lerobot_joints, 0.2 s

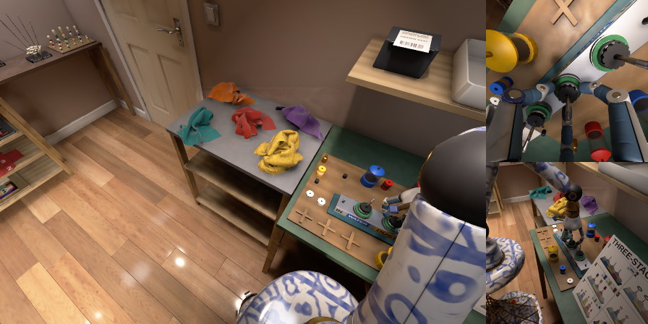R joints -27 26 -44 112 23 51 -44, 468 -64 86, 0 0 -100, 96 27 -1, 43, tips 0 -30 146, 26 15 146, -25 15 146. Torso joints 464. Base. Camera 4 192 682, 53 34 -78, 54 -84 0
{"j1.pos": -27.1, "j2.pos": 26.0, "j3.pos": -43.9, "j4.pos": 112.2, "j5.pos": 22.7, "j6.pos": 51.0, "j7.pos": -44.3, "grip.pos": 30, "thumb_x.pos": 0.0, "thumb_y.pos": -30.0, "thumb_z.pos": 146.3, "index_x.pos": 25.6, "index_y.pos": 14.8, "index_z.pos": 146.1, "middle_x.pos": -25.4, "middle_y.pos": 14.7, "middle_z.pos": 146.0, "t1.pos": 464.0, "forward.pos": 0.0, "left.pos": 0.0, "turn_left.pos": 0.0}

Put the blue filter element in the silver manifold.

{"j1.pos": -27.6, "j2.pos": 24.9, "j3.pos": -44.5, "j4.pos": 111.7, "j5.pos": 21.6, "j6.pos": 52.2, "j7.pos": -43.5, "grip.pos": 30, "thumb_x.pos": 0.0, "thumb_y.pos": -29.1, "thumb_z.pos": 146.3, "index_x.pos": 25.0, "index_y.pos": 14.3, "index_z.pos": 146.0, "middle_x.pos": -25.6, "middle_y.pos": 14.7, "middle_z.pos": 145.9, "t1.pos": 464.0, "forward.pos": 0.0, "left.pos": 0.0, "turn_left.pos": 0.0}
